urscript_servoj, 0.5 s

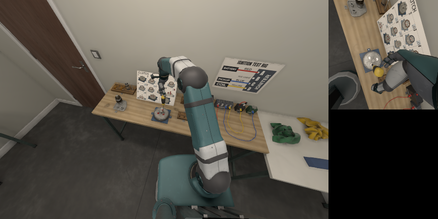R joints -18 45 72 63 0, 594 191 316, -57 -18 -80, 76 25 -60, 67, tips 15 6 124, 24 88 125, 6 88 126. Torso joints 833. Base. Head 1 54. Camera 13 174 925, 59 1 -81, 2 -100 0
servoj([-0.3168, 0.7889, 1.2526, 1.0967, 0.0049])
rq_move(78)
set_thumb([0.015, 0.006, 0.124])
set_index([0.024, 0.088, 0.125])
set_middle([0.006, 0.088, 0.126])
set_torso([0.833])
set_base([0.000, 0.000, 0.0000])
set_head([0.0170, 0.9426])

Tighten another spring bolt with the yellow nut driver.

servoj([-0.3273, 0.7707, 1.2293, 1.1363, -0.1505])
set_base([0.000, 0.000, 0.0001])
set_head([0.0148, 0.9413])
